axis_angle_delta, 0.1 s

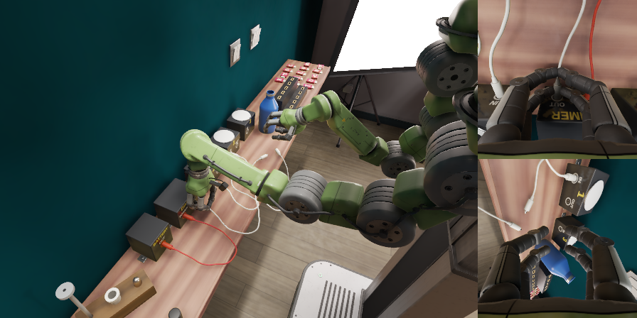R 503 -192 149, 67 -20 -71, 74 22 64, 25, tips 18 -21 147, 18 20 147, -18 21 147, -18 -21 147. L 606 156 46, -1 0 -100, 0 100 0, 0, tips 19 6 143, 18 -4 143, -18 -11 145, -18 12 145. Base. Camera 276 621 766, 30 -67 -68, -91 -42 2

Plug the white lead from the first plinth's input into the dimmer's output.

right position: 0.1 0.0 -0.1; rotation: 0.00 1.00 0.00 0.1; gripper: 2.5; thumb: 0.0 0.0 0.0; index: 0.0 0.0 0.0; middle: 0.0 0.0 0.0; ring: 0.0 0.0 0.0
left position: 0.4 0.0 0.3; rotation: 0.15 -0.92 -0.36 0.7; thumb: 0.0 -1.8 -1.1; index: 0.0 2.8 -1.9; middle: 0.0 3.4 -2.1; ring: 0.0 -3.5 -2.2
base: 0.0 0.0 0.0
